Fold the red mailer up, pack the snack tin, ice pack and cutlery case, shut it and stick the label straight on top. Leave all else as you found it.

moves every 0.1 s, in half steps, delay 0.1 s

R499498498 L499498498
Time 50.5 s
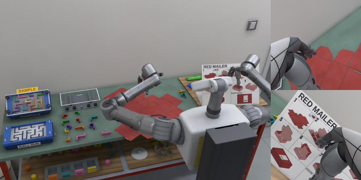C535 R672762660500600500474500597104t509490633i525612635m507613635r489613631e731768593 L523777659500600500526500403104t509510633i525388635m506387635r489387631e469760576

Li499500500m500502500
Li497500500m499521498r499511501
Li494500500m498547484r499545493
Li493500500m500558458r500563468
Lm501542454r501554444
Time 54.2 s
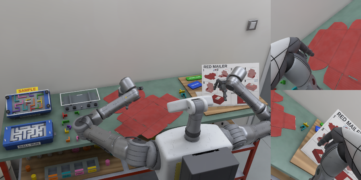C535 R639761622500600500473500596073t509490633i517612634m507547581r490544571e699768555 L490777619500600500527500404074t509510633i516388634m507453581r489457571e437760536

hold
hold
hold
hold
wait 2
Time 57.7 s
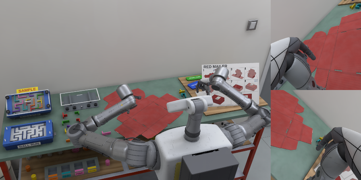C535 R611769629501600499449501586050t511504634i516593634m507547581r490544571e688767568 L497780608503600506490506401051t511496634i516405635m507453581r489457571e431764526

R397524524501472502500t502510491i500491490 L524508459506538493500t502490492i500510490
R397524524501472502500t502510490i500491494 L522508459506538493500t502490490i500509492
R397524524502472501500t502510494i501490498 L522506459506538495500t502490493i500510496
R398524522502472501500t502510497i501496500 L524508459507538496500t502491496i501509499
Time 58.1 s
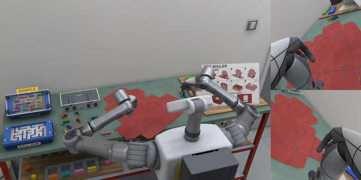C535 R589775635501600499432501573030t514518624i517580624m507547581r490544571e673770579 L503782600508599509463511408031t514482624i516418624m507453581r489457571e426766518

R398524522501474502500i500496500 L526510460507538496500t501493499i500504500
R398524522501474502500t501505500i500497500 L526510460506538495500i501503500
R399524525501472502500t499498501i500499499 L524510459506536495500t500496500
R400528523502472501500t499499501i501493498m500500498r500500499 L524512461506536495500t499503501i501507498m500500499r500500499
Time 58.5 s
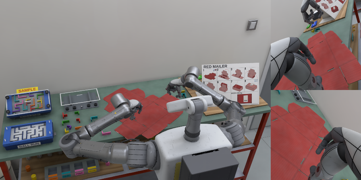C535 R567780641501600499418501558019t516526622i517575624m507547581r490544571e656772588 L508784591514598511439517423020t516475622i517425624m507453580r489457571e423768512

R402534522504474501500t500501500i500499500m500500499r499500500 L523516463506538495500t500501500i500501500m500500499r501500500
R407544521503478503500t500505498i500497499 L523520463506538495500t500497499i500502499
R417556520501482502500t501503499i500502501m500500501 L523528463506538495500t500497499i499497501m500500501
R435574515501488502500 L522550467506536495500
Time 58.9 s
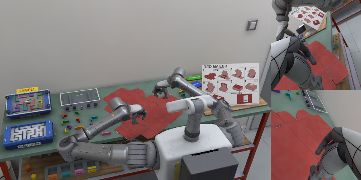C535 R546789646501600499409501542016t516527622i518572623m507547579r489544571e639773593 L514789583520597511420522444017t516474622i518428623m507453580r490457571e422769507

R454588509 L519574472505532497500r499500500
R474594505502498501500 L513592483502522499500
R490588499 L507594492502512499500
R499560498 L504560495
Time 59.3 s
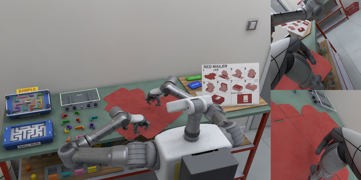C535 R537808648501600499408501538016t516527622i518574624m507547580r489544571e629780592 L517806579524597510411526462017t516473622i517426624m507453581r489457571e423776503

R501532496
R502518499 L503500497
R502516499
R502510499
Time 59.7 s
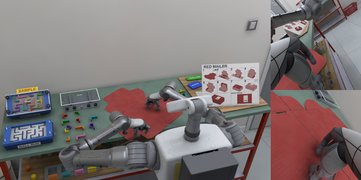C535 R537816648500600500408500538016t516527622i518573623m507547580r489544571e629785589 L517811578524597510411526463017t516473622i517426624m507453581r489457571e424780501

R502510499i499501501
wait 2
Rt500501501i499502502
hold
L502496501
hold
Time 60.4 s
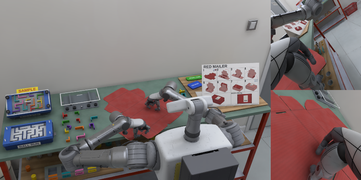C535 R537816648500600500407500538016t516527622i518573623m507547580r489544571e629785589 L517811578524597510411526463017t516473622i517426624m507453581r489457571e424780501

Rt500501501i499503502
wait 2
Rt500501501 L497514503500484500500
Ri499503503 L493526508500470500500
L488522511500474500500
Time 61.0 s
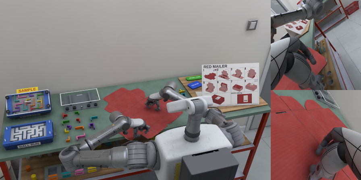C535 R537816648500600500407500538016t516527622i518573623m507547580r489544571e629785589 L517812579523597511413526459017t516473622i517426624m507453581r489457571e424781500

R502510499500502500500i499504503 L483512516500488500500
R504510499500508500500 L472506519500502500500
R504512499498516499500 L461502520499512502500
R502512499499520498500 L457502521500518500500t500500501
